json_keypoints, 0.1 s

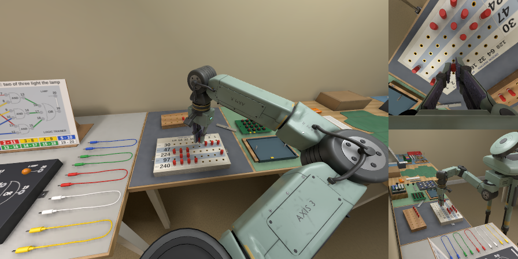R 631 -93 83, 0 0 -100, 72 70 0, 9. Base. Head -8 40. Camera 240 -12 462, 76 -11 -64, -14 -99 0
{"arm": {"points": [631.1, -92.7, 202.6, 620.8, -103.1, 82.6, 641.7, -82.8, 82.6]}, "base": [0.0, 0.0, 0.000], "head": [-0.142, 0.694]}

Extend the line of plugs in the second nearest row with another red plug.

{"arm": {"points": [630.9, -92.6, 199.0, 623.9, -99.9, 78.9, 638.6, -85.6, 79.0]}}
